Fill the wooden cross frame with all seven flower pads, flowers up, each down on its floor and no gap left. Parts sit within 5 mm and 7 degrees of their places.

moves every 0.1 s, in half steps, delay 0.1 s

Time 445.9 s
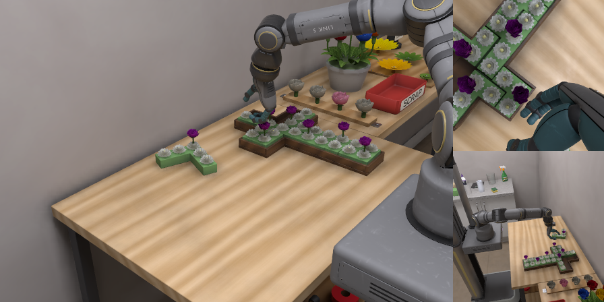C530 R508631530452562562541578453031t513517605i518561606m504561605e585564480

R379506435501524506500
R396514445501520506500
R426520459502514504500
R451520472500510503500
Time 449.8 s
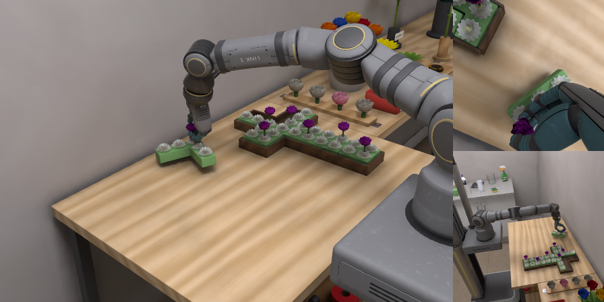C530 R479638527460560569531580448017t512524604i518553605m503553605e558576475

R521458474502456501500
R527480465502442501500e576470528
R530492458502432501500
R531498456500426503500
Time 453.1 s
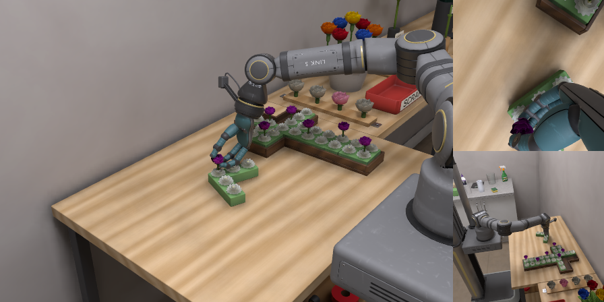C530 R495645497429552453544585528017t514523605i518552605m504553605e592584486

Rt500502500i500499500m500499500
R499498502505500493500t500499500i500501500m500501500
R498496499509500484500i500502500m500502500
R498496499514500478500t501499500i500502500m500503500
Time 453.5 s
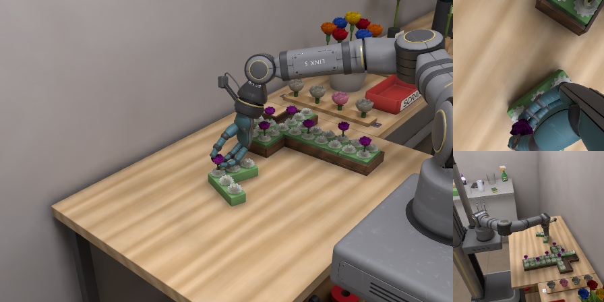C530 R495645497430555454547583529020t513521605i518553605m504554605e590583486

R498496499515500476500t501498500i500503500m500503500e467476494
R500498500513500482500t500495500i500506500m500506500
R500498500t500495499i500506500
Rt499497499m500504500
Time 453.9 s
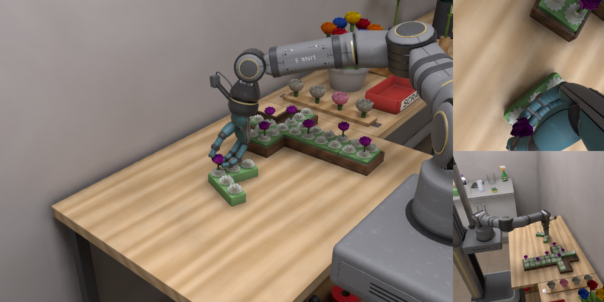C530 R495645497437565459555576535028t513517605i518558605m504559605e586580485

Rt499500499m500503500
Rt499501500i500501500
Rm499502500
hold
hold
R500502500
Rm500502501
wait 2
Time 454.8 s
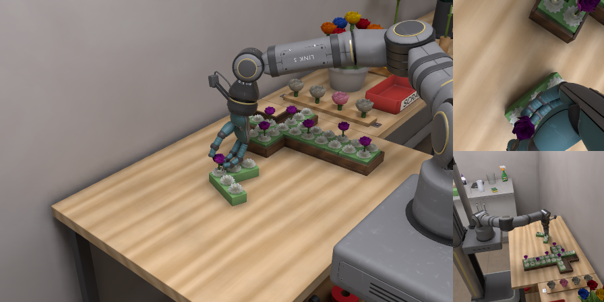C530 R495645497437566459556575535030t513517604i518561605m503560605e586580485

R507494505
R515486510m500503500
R526476516
R530468519m501500500
R527462517m500499500
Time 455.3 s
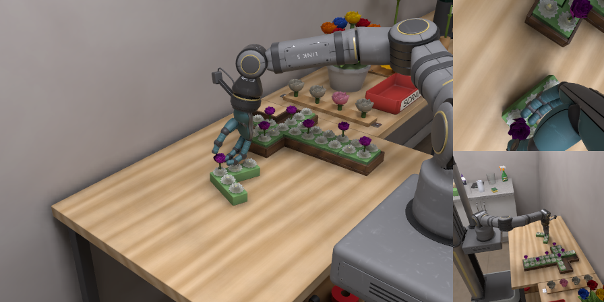C530 R498642499437566459556575535032t513517604i518561605m503563605e589578485

R521462515m500498500
R513468509
R507478505
hold
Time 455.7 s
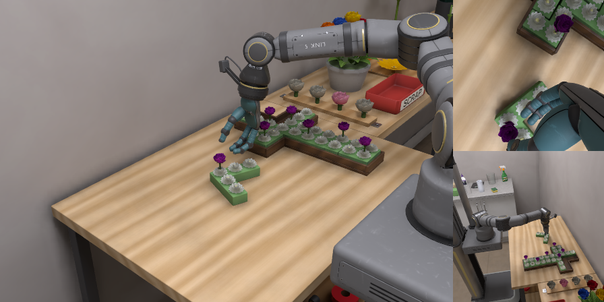C530 R501637501437566459556575535031t512517604i518561605m503561605e591576485

hold
hold
hold
R500494497500506500500
R501488496500514500500
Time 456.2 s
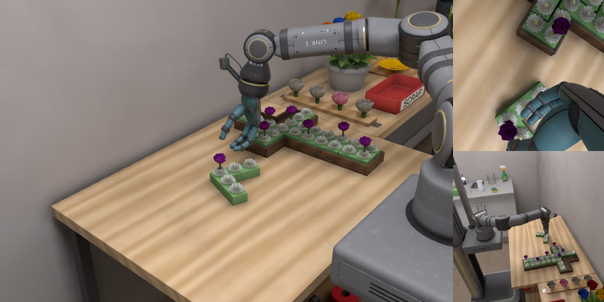C530 R501636501437566459556575535031t512517604i518561605m503561605e591576484

R500486490499530502500
R500490483499546502500
R499496477499562502500
R500498473499574502500
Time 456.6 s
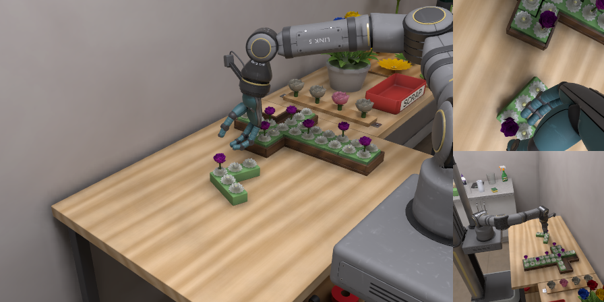C530 R500635499429565474561576522031t512517604i518561605m503561605e593572483

R498500472500580503500e509462487
R497500470499582504500
R495500469500582503500
R495500469500584503500
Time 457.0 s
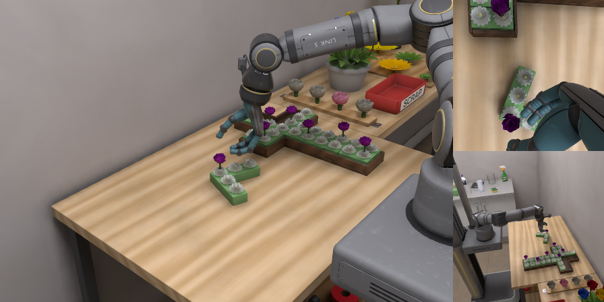C530 R500635496423564507563577494031t512517604i518561605m503561605e594566481

R495500469500584503500
R494500471500584503500
R493500473500584503500
R491500471502584501500
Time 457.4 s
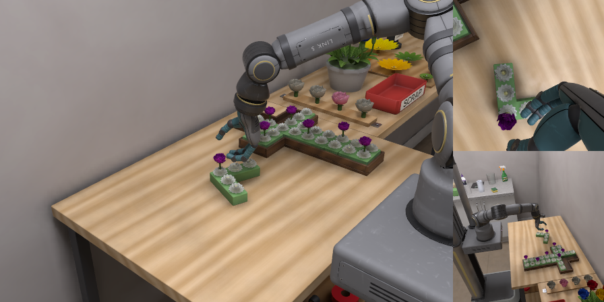C530 R499635492434563541553578467031t512517604i518561605m503561605e588558477

R490498473502584501500
R490498473503584502500e439480476
R490498476503580502500
R490500476503576502500
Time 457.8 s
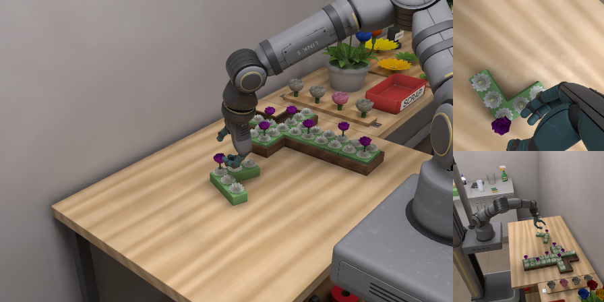C530 R498635488459561567532579448031t512517604i518561605m503561605e578554473

R491500481502566501500
R493500485502554501500
R494498491500538500500
R497498493500522500500
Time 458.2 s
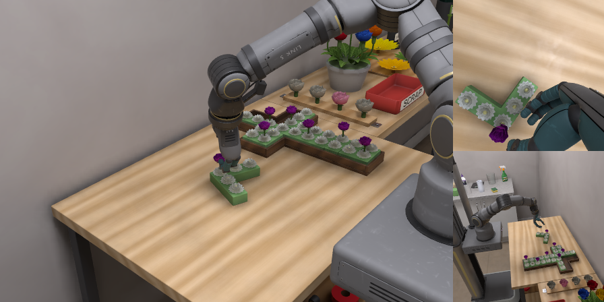C530 R498635486482560578513580441031t512517604i518561605m503561605e571553470

R500500497500512500500
hold
hold
hold
